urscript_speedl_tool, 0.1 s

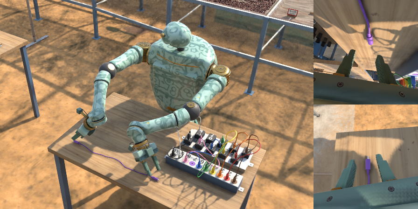R -370 1280 1399, -60 77 21, 33 0 94, 44. L 35 1282 1166, 43 76 -49, 76 0 65, 44. Base. Camera 1341, 2 61 80, 100 -4 0

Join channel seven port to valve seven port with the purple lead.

speedl(in_tool([0.000, 0.000, 0.000, 0.00, 0.00, 0.00]), a=5) # right
rq_move(154) # right
speedl(in_tool([0.000, 0.000, 0.000, 0.00, 0.00, 0.00]), a=5) # left
rq_move(152) # left
set_base([0.000, 0.000, 0.00])
